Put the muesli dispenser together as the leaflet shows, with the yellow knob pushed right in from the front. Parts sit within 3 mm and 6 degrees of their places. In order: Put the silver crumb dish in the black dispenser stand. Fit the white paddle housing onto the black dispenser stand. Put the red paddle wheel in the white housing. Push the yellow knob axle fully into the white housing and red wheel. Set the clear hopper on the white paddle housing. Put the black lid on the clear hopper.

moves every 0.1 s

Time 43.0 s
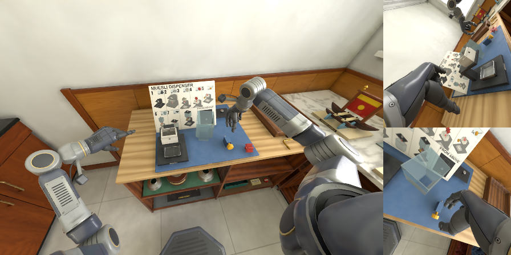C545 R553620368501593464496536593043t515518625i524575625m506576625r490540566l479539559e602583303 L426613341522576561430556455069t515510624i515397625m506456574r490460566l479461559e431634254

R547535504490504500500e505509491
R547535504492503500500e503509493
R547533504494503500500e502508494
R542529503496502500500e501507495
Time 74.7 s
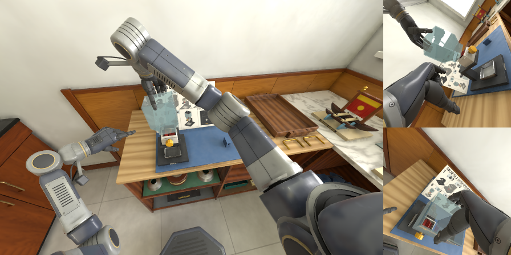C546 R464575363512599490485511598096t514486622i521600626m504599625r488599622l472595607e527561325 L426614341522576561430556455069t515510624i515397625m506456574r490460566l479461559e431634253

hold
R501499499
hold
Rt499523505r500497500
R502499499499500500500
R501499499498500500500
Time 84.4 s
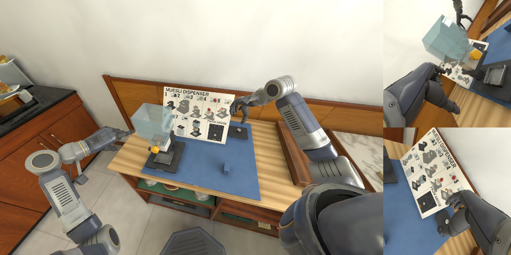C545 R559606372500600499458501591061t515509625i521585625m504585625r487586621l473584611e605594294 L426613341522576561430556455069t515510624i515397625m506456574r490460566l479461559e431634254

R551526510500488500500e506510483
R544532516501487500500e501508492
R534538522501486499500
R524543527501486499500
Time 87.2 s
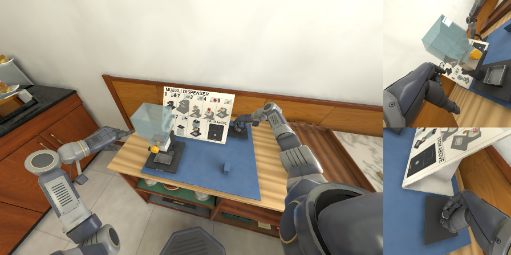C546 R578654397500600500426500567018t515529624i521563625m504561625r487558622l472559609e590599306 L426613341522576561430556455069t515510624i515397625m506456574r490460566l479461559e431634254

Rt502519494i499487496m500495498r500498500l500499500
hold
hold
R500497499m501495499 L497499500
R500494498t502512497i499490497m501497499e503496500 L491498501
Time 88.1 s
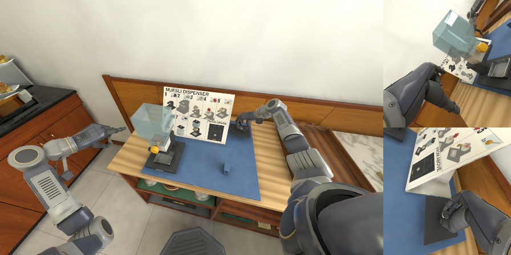C546 R579645393500600500426500567018t515529624i521563626m504560625r487556622l472558609e596598301 L413609343522576561430556455069t515510624i515397625m506456574r490460566l479461559e423630260

R503450469t501517495i500488496m500496499 L475466497500502500500
R499448469499500499500t502519494i499487495m500495498e520492483 L493463494500504500500
R494446470e518487488 L514474495500508500500
R489446472498500500500i499487496e514485493 L528490497500510500500
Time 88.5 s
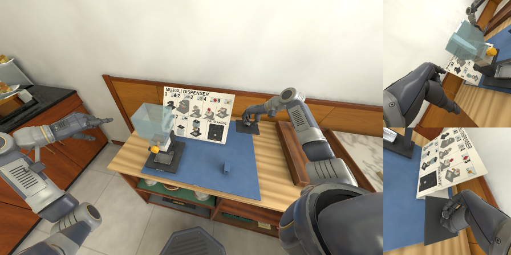C545 R579623380501600500426501567017t515529624i521563625m504560625r487556622l472558609e605596293 L409596342527576559427556460069t515510624i515397625m506456574r490460566l479461559e415623268

R484446475498501500500e510483499 L529513500500511500500
R479447477498501500500e507480504 L520532502500510500500
R473448479498500500500e504477509 L506538503500508500500
R468450481498500500500 L495535503500505500500
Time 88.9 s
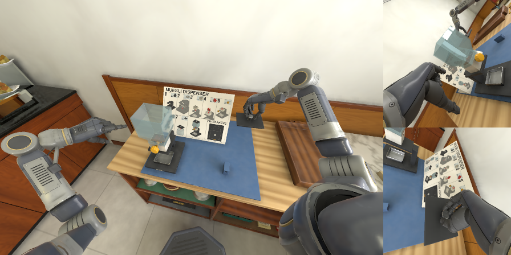C545 R570601370501600498426503568017t515530624i521563626m503560625r487556622l472558609e608588293 L418606343535577554422556471069t515510624i515397625m506456574r490460566l479461559e418626266

R463453483498500499500 L492523501
R459455485498500499500 L494511500500501500500
R457458486e490470523 L497503499
R454461487498501500500e487470523 L499501499
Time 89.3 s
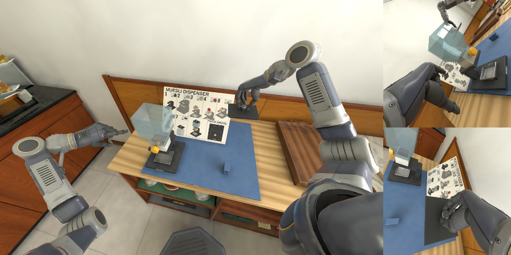C546 R553581364503600495427505568017t515530624i521563626m503560625r487556622l472558609e606577301 L416613344536576553422556473069t515510624i515397625m506456574r490460566l479461559e419626265

R451466488498501500500e482471525
R449469489498500500500e477473526
R447473490498500499500e473473526
R445476490e469474525
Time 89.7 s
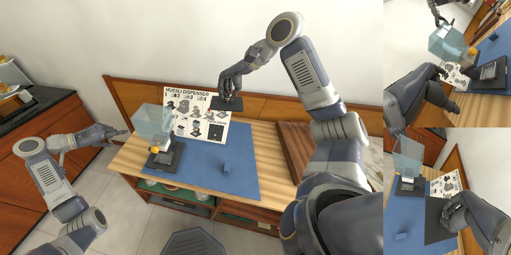C546 R531568359504600492427508568017t515530624i521563626m503560625r487556622l472558609e597564312 L416613344536577553421556473069t515510624i515397625m506456574r490460566l479461559e419626265

R443480490499501500500e466476523
R442484490499501500500e463477521
R442488490499500500500e460479519
R442491490499500500500e458483517
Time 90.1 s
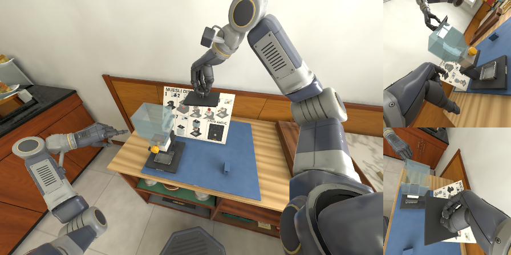C546 R506561355505599490428510568017t515530624i521563626m503560625r487556622l472558609e581554321 L416613344536577553421556473069t515510624i515397625m506456574r490460566l479461559e419626265

R441495489499500500500e455487515
R441500489499500500500t502517495i499486495e454489512
R442504488e456490508
R445507488
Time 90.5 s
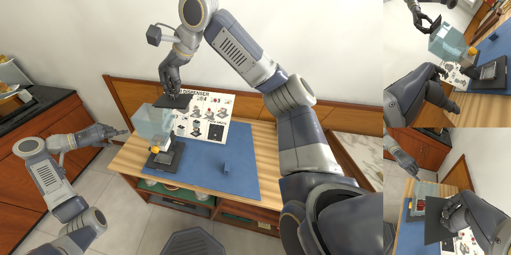C546 R480561351505599488428512568017t515529624i521563626m503560625r487556622l472558609e562548326 L416613344536577553422556473069t515510624i515397625m506456574r490460566l479461559e419626264

R452509488
R462509490
R477506493
R491503496
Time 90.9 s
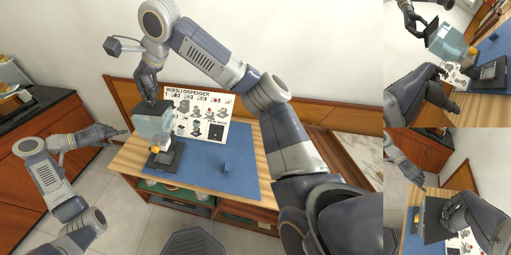C546 R463565347505599488428512568017t515529624i521562626m503560625r487556622l472558609e549548327 L416613344536577553422556473069t515510624i515397625m506456574r490460566l479461559e420626265

R499501498500501500500
hold
R501499499
hold
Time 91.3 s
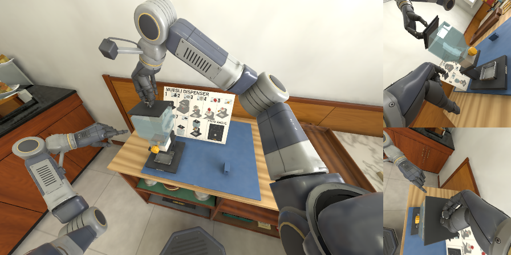C546 R462565347505599488429512569017t515529624i521562626m503560625r487556622l472558609e547548327 L416613344536577553422556473069t515510624i515397625m506456574r490460566l479461559e419626265

hold
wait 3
R502499498 L502498499
R503499498 L503498499
hold
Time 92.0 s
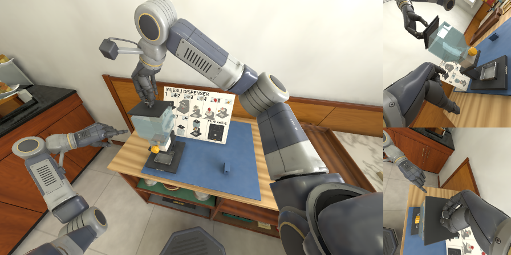C546 R462565347505599488428512569017t515529624i521562626m503560625r487556622l472558609e548548327 L417613344536577553422556473069t515510624i515397625m506456574r490460566l479461559e419626265

hold
R501499499
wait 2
R502499499500499502500
R503500499501499502500
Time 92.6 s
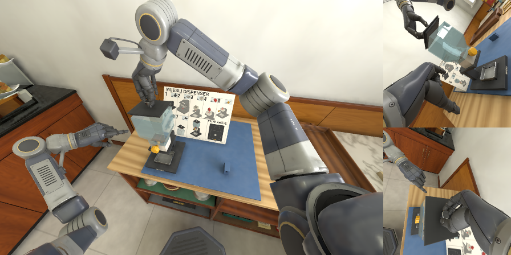C546 R463565347504599488428511568017t515529624i521562626m503560625r487556622l472558609e548549327 L417613344536577553422556473069t515510624i515397625m506456574r490460566l479461559e420626265

R503504499
R502506500500500501500
R501505501
R500502501
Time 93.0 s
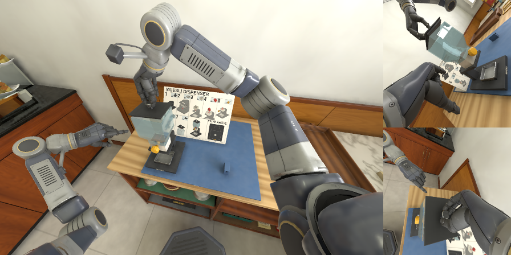C546 R463568347503599489427510568017t515529624i521562626m503560625r487556622l472558609e550551327 L417613344536577553422556473069t515510624i515397625m506456574r490460566l479461559e420626265

R499501501501500500500
R499501500503500501500e502499500
R501502498505500503500e509500500
R503503497506500503500
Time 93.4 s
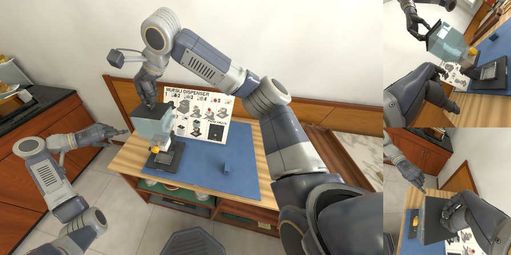C545 R462569348501600493427506568017t515529624i521562626m503560625r487556622l472558609e551551327 L417613344536576553422556473069t515510624i515397625m506456574r490460566l479461559e420626265

R504505496506500503500
R503504495505500503500
R502502496
R502500497501500501500
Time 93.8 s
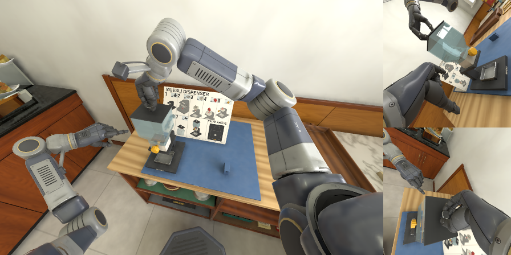C546 R463571347498600499427499569017t515529624i521562626m503560625r487556622l472558609e555553327 L417613344536577553422556473069t515510624i515397625m506456574r490460566l479461559e419626265

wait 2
R501500499t501513496i499489496m501497499
Rt500505499i500496499m500499500
R501498499t500499500i500501500m500501500r500501500l500501500
R501494498t500498500i500502500m500502500r500503500l500503500
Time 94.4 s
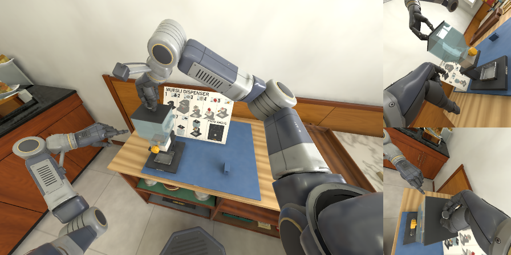C545 R463571347497600500427498569019t515528624i521563626m504561625r487556622l472558609e555553328 L417613344536577553422556473069t515510624i515397625m506456574r490460566l479461559e419626265

R503485497t500497500i500503500m500503500r500504500l500504500
R506478493t500496500i500504500m500504500r500505500l500505500
R515479483t500490500i500511500m500513500r500513500l500515500
R524483474t500490500i500512500m500514500r500518500l500515501
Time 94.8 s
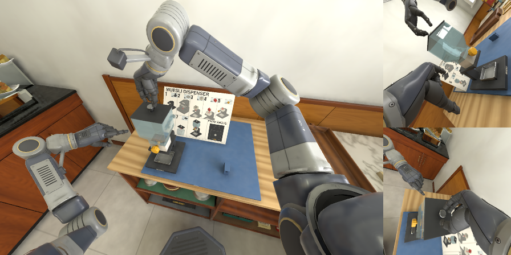C546 R466563344497600500427498569031t515523624i521569626m504568625r487564622l472566609e556550327 L417613344536577553422556473069t515510624i515397625m506456574r490460566l479461559e420626265

R529486469m500511500l500513500e522493496
R530489469r500508500l500507499
R523493476500500499500
R513496485
